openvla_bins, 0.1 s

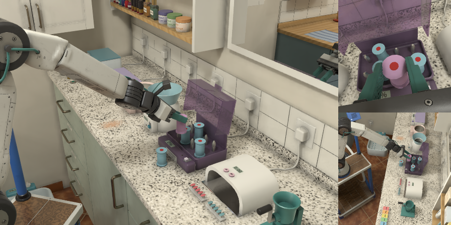R 39 15 1325, 72 32 61, 48 40 -78, 35. Camera 803, -1 -89 -46

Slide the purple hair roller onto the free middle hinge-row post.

129 128 128 128 128 128 76
